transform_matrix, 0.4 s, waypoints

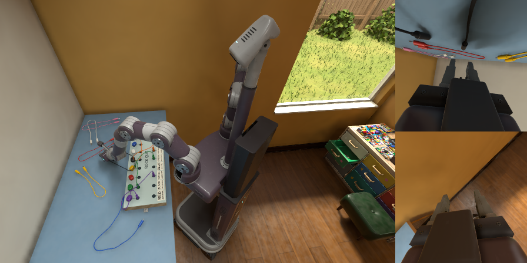R 235 -517 259, 26 -48 -84, -95 -28 -13, 60. L 612 359 61, 81 10 -57, -13 99 0, 28. Base. Camera -296 585 1043, 44 -56 -70, -76 -65 5
right matrix: 0.168 -0.951 0.258 0.235 -0.830 -0.277 -0.483 -0.517 0.532 -0.133 -0.836 0.259; gripper: 0.060
left matrix: -0.568 -0.126 0.813 0.612 -0.075 0.992 0.101 0.359 -0.819 -0.004 -0.573 0.061; gripper: 0.028
base: 0.000 0.000 0.000

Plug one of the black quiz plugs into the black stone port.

right matrix: 0.168 -0.951 0.258 0.235 -0.830 -0.277 -0.483 -0.517 0.531 -0.133 -0.837 0.259
left matrix: -0.566 -0.161 0.808 0.610 -0.095 0.987 0.130 0.361 -0.819 -0.004 -0.574 0.017
